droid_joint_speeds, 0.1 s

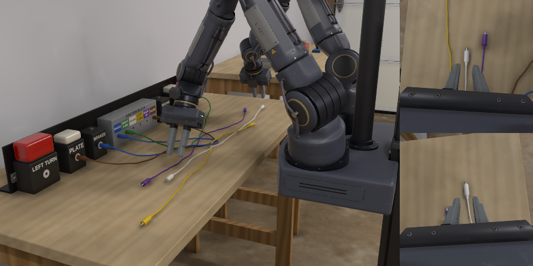R joints -7 32 -33 110 123 -38 117, 413 -446 71, 0 -52 -86, -100 0 0, 23. L joints -29 40 -20 111 134 -53 137, 424 227 70, 1 48 -87, 100 -1 0, 23. Torso joints 540. Base. Camera -153 1259 530, 41 -85 -33, -90 -43 -2

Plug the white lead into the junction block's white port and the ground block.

[0.16, 0.14, -0.04, -0.02, -0.11, 0.24, 0.00, 0.79, 0.12, 0.11, -0.06, -0.01, -0.04, 0.13, 0.05, 0.79, 0.000, 0.000, 0.000, 0.00]
